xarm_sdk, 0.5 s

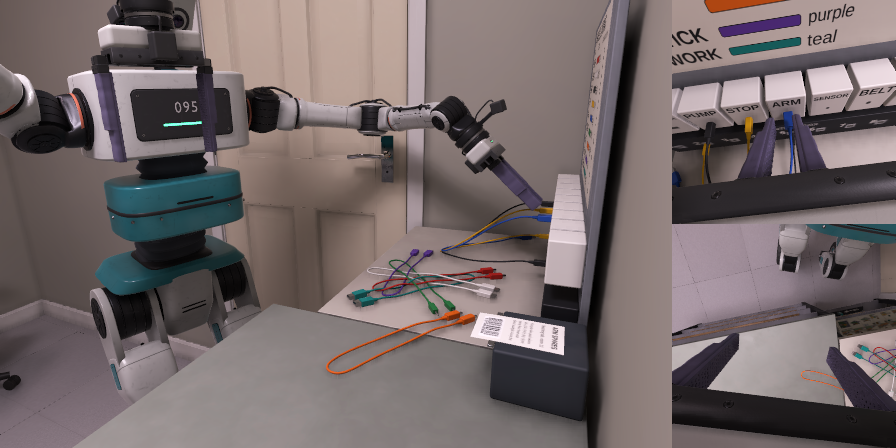R 350 -128 1133, 0 0 -100, 0 100 0, 128. L 634 515 973, 67 25 -70, 35 -94 0, 25. Base. Camera 1013 -391 1193, -71 64 -27, 68 73 -4
right.set_servo_cartesian([350.4, -128.3, 1133.2, 179.9, 0.0, 179.9])
right.set_gripper_position(850)
left.set_servo_cartesian([633.9, 514.7, 973.3, 179.9, -45.5, 20.6])
left.set_gripper_position(165)
base.move(0.0, 0.0, 0.0)

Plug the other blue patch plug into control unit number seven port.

right.set_servo_cartesian([350.5, -128.2, 1133.3, 179.9, 0.0, 179.9])
left.set_servo_cartesian([576.3, 609.1, 982.1, 179.8, -45.0, 33.8])
